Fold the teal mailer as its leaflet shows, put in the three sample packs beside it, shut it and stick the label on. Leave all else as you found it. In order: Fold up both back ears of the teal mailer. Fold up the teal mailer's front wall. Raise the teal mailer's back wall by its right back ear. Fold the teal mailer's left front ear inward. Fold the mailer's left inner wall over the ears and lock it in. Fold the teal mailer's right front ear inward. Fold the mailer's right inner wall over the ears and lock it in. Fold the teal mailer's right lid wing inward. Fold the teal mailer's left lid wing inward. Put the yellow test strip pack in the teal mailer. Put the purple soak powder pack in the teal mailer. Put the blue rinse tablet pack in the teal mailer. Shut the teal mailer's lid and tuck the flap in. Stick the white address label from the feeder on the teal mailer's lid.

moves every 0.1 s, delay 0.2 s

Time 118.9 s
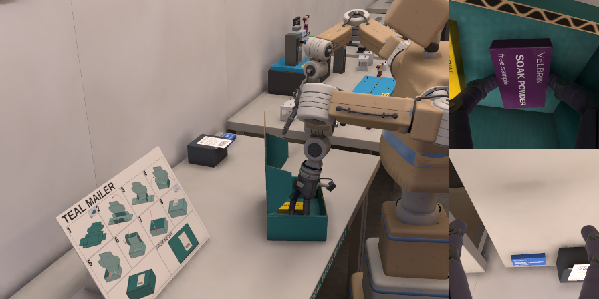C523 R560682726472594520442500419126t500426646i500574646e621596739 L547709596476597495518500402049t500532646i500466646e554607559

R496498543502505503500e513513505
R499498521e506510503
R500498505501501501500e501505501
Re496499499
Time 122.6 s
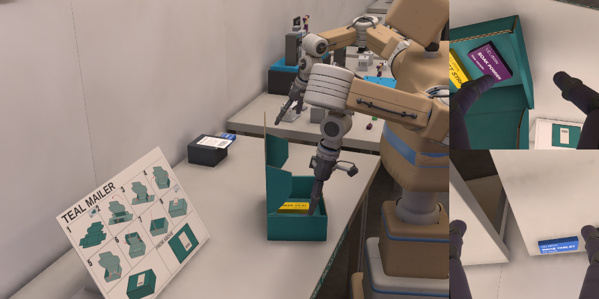C523 R558682743470592524436500423126t500426646i500574646e627601741 L555682573480598509474504404067t500542646i500458647e554586526

hold
hold
hold
B500499504
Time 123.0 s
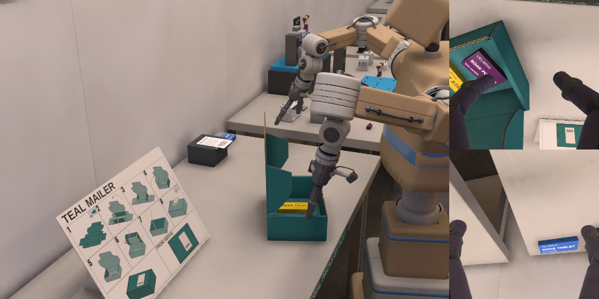C523 R558682743470592524436500423126t500426646i500574646e627601741 L554682568482598511465504406067t500542646i500458647e555587515

B501496517
B502493535
B503489551
B504487561
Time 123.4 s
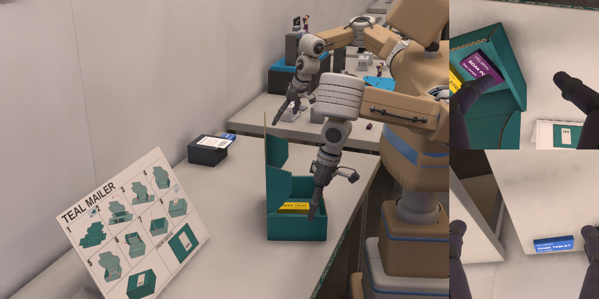C523 R553682741469592524439500421126t500426646i500574646e624601742 L555682566481598510469504405067t500542646i500458647e557587514

B504487562
L501499499 B504487560
B503489551
B502493535
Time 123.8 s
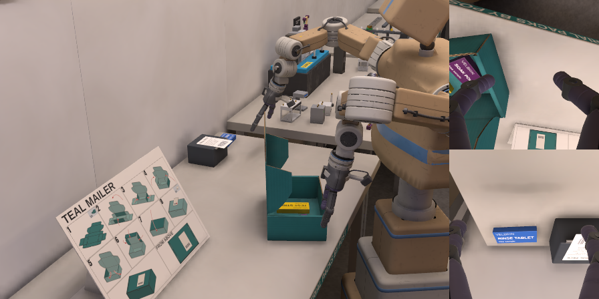C523 R528682730466592518453500411126t500426646i500574646e600601743 L561682558480598507486504401067t500542646i500458647e571587507

B501497516
hold
hold
hold
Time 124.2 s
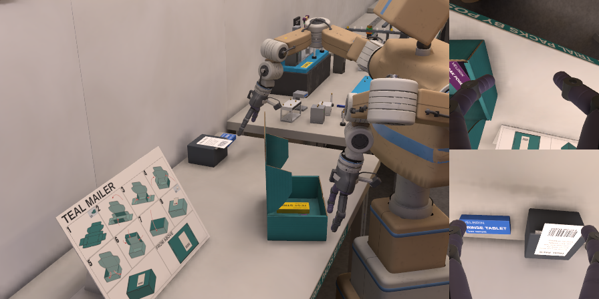C523 R517682722464592515461500408126t500426646i500574646e584601741 L565682554479598505494504400067t500542646i500458647e581587504

hold
R502503518
R502507536
R502510545
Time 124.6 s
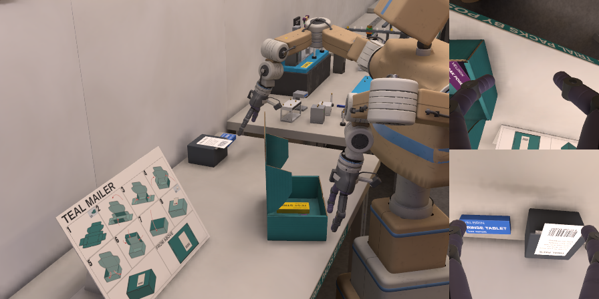C523 R517682723464592515461500408126t500426646i500574646e584601741 L565682554479598505494504400067t500542646i500458647e581587504

R501510544
R494510540
R486511537
R476512530e476504490
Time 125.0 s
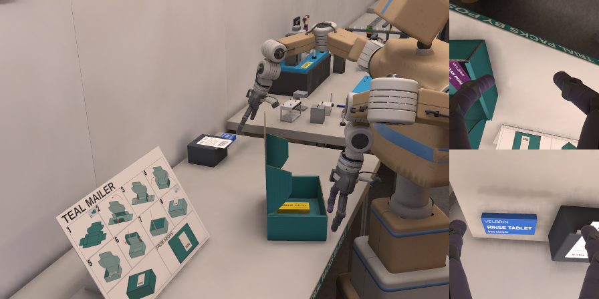C523 R516688744465592514461499408126t500426646i500574646e591606745 L565682554479598505494504400067t500542646i500458647e581587504

R467513524e464506482 Le500500500
R462513518501500501500
R462512513
R476506506
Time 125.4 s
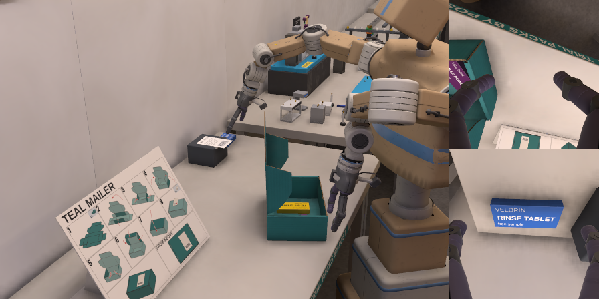C523 R503694755465592514461500408126t500426646i500574646e578608738 L565681554479598505494504400067t500542646i500458647e581587504

R492500500
hold
hold
hold
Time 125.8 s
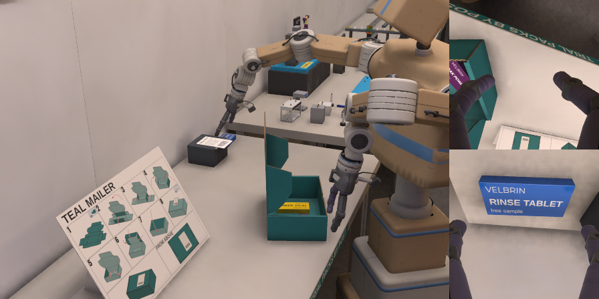C523 R496696757464592515461500408126t500426646i500574646e571610732 L565682554479598505494504400067t500542646i500458647e581587504

hold
R501498498
R501498498
R501498498
